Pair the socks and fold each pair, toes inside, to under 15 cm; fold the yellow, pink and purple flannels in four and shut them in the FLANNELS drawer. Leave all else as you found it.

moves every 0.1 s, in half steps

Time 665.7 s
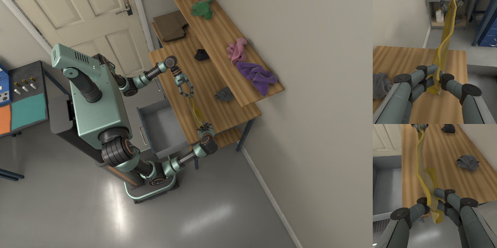C564 R508789385494566575597486521000t500493647i512507648m488506647e442775312 L488786440545566439414514451000t500508646i512497647m488496647e390774452

R482522487 L482526487
R484522485 L482524487
R484522485 L483524487
R483522487 L483524487
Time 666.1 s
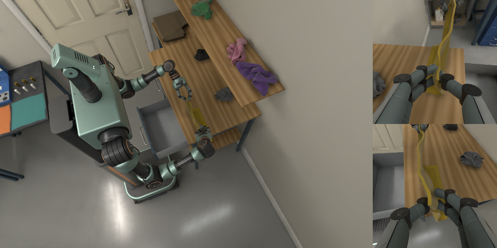C564 R505794382493566575597486521000t500493647i512507648m488506647e438776309 L484792437545566440414514451000t500508646i512497647m488496647e386776449

R481522488 L482528487
R481522488 L481526488
R479524488 L478528490
R478524490 L478526490
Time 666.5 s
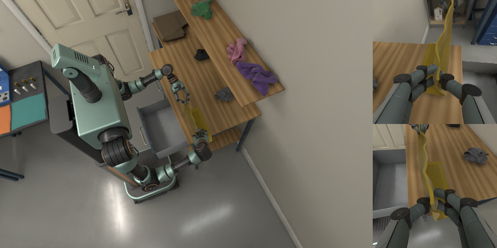C564 R501799380494566575597486520000t500493647i512507648m488506647e433777306 L481798435545566440414514451000t500508646i512497647m488496647e381777446

R478522490 L480526490
R480524490 L478528490
R480524490 L478528490
R480522490 L480526490
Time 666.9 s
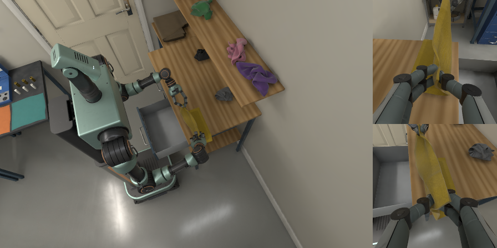C564 R497805378493566575597486521000t500493647i512507648m488506647e429777303 L476804433545566440414514451000t500508646i512497647m488496647e376778443

R488512493 L487516495
L494504498
R498500499
hold
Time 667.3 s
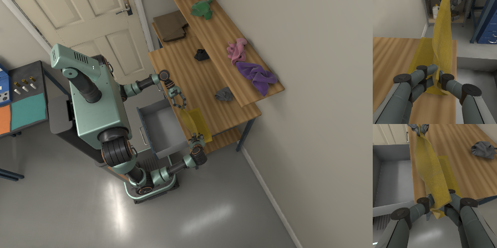C564 R496807377494566575597486521000t500493647i512507648m488506647e427777302 L475807432545566440414514451000t500508646i512497647m488496647e374778442

hold
hold
hold
hold
R507504503499502504500 L507504503499498504500
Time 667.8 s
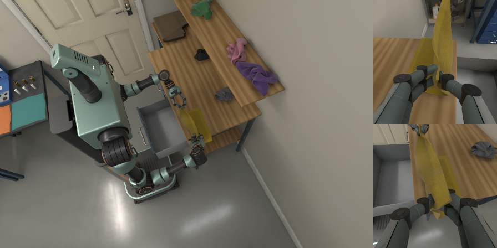C564 R496807377493566575597487520000t500493647i512507648m488506647e427777303 L475807432545566440414513451000t500508646i512497647m488496647e374778442

R518510504496504509500 L517510506496498509500
R524514505498504512500 L522514508496496511500
R526514505498504512500 L522514508496496511500
R522512504496504511500 L521514508495496509500
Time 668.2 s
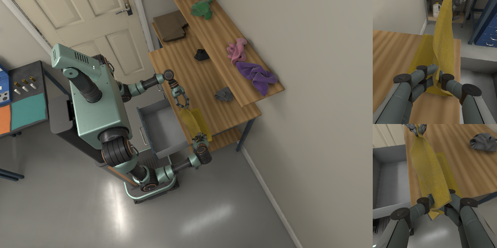C564 R501810378490567574598495518000t500493647i512507648m488506647e432777306 L480810434541567438414505449000t500508646i512497647m488496647e381778443

R520512503496504509500 L519512507495496509500
R518514504496504509500 L517514506496496509500
R515516506496504509500 L515516506496496509500
R513518505497504507500 L515518506497496507500
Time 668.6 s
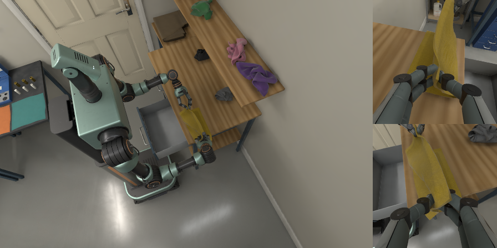C564 R505814380487568572599503515000t500493647i512506647m488506647e437776309 L484813435538568437416497446000t500508646i512497647m488496647e387777444

R514518503497504507500 L513518505497496507500
R514516503497504507500 L513516505497496507500
R516516504497504507500 L513516505497496507500
R516518504499504508500 L515516506497496507500
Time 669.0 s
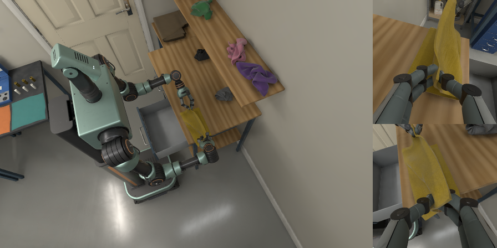C564 R508818380485568571599509512000t500493647i512506647m488506647e441776312 L487817437536568437418491444000t500508646i512497647m488496647e391776444

R513518505499504508500 L513518505495496507500
R511520504 L512520507
R511520504 L511522506499500502500
R509522504 L509522504
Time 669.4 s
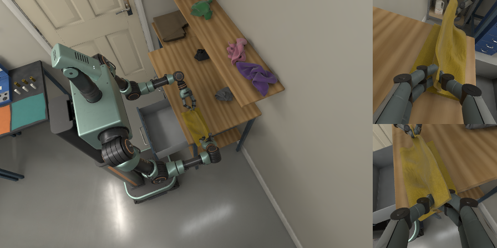C564 R511822381484568571599512511000t500493647i512506647m488506647e445775315 L490822438535568436419488443000t500508646i512497647m488496647e396775445

R507522503 L509524504
R509522504 L511522504
R507522503 L509520504
R504514501 L506512502
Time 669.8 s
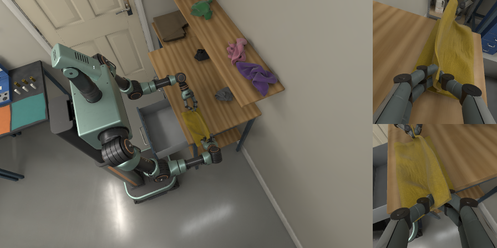C564 R513828382484568571599512511000t500493647i512506647m488506647e448774317 L492827439535568436418488443000t500508646i512497647m488496647e399774446

hold
L498498499
hold
Rt500525485i500480490 Lt500478487i500516491m500517491
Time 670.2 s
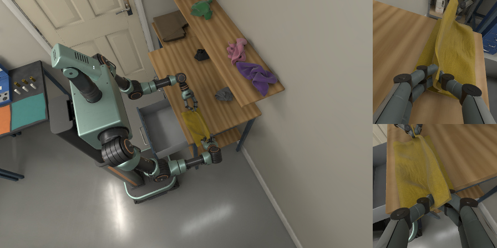C564 R513828382484568571599512511000t500493647i512506647m488506647e448774317 L493827439535568436419488443000t500508646i512497647m488496647e400774446

R496498499t500515491i500489494m500491494 L500498500t500487492i500507495m500508495
R493498497t500494497i500507498m500508498 L502498501t500506498i500489499m500490499
R491498495t500480499i500516499m500517499 L504498501t500519500i500480500m500480500
R489498494t500478500i500520500m500521500 L504498501t500522501i500480501m500480501
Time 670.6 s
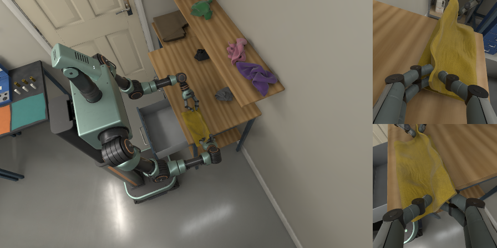C564 R512828382484568571599512511017t500482645i512515646m488516646e447774316 L493828439535568436419488443017t500519645i512485646m488484646e400774446

R491498495t500482501i500518501m500517501 L504496501t500516501i500482501m500482501
R493498495t500493500i500509501m500509501 L503496503t500506500i500491500m500491500
L502496505
R499496497i500501500m500501500 L502496507
